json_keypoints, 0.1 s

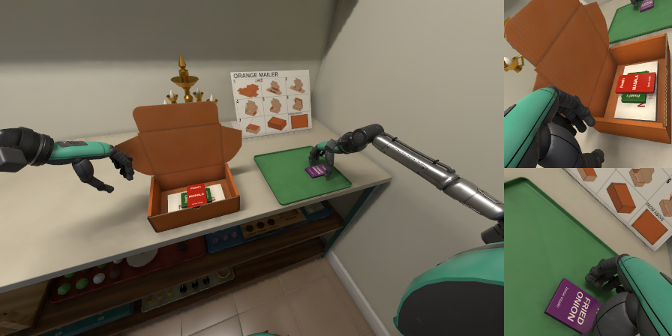R 546 -466 856, -1 0 -100, 100 3 -1, 77, tips 15 0 125, 21 92 126, 4 92 125, -13 92 121, -28 93 108. L 540 167 962, -1 -15 -99, -61 79 -11, 31, tips 15 -24 124, 21 -70 125, 4 -70 125, -12 -71 122, -28 -73 109. Base. Head -19 33. Camera 147 -30 1287, 70 -28 -66, -33 -94 5
{"right": {"points": [546.5, -465.8, 976.1, 497.3, -468.0, 856.4, 594.3, -464.8, 855.8], "thumb": [15.1, 0.0, 124.6], "index": [21.2, 92.2, 125.6], "middle": [4.4, 92.1, 125.3], "ring": [-12.6, 92.1, 121.4], "little": [-27.6, 93.4, 107.7]}, "left": {"points": [541.6, 185.0, 1080.3, 524.5, 187.1, 958.8, 555.6, 146.8, 964.6], "thumb": [14.6, -23.6, 124.3], "index": [21.1, -69.7, 124.8], "middle": [3.9, -69.9, 125.2], "ring": [-12.5, -70.6, 121.6], "little": [-27.6, -72.7, 109.2]}, "base": [0.0, 0.0, 0.000], "head": [-0.338, 0.580]}

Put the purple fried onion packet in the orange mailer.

{"right": {"points": [546.8, -464.9, 968.7, 499.4, -467.1, 848.9, 593.3, -464.0, 848.5], "thumb": [15.1, 1.0, 124.6], "index": [21.5, 91.2, 125.1], "middle": [4.4, 91.1, 125.3], "ring": [-12.7, 90.9, 121.4], "little": [-27.7, 93.2, 108.1]}, "left": {"points": [541.5, 185.1, 1080.3, 524.6, 187.2, 958.8, 555.5, 147.0, 964.6], "thumb": [14.6, -23.0, 124.3], "index": [21.1, -69.8, 124.8], "middle": [4.0, -70.0, 125.1], "ring": [-12.5, -70.3, 121.6], "little": [-27.9, -73.2, 109.1]}, "base": [0.0, -0.2, 0.000]}
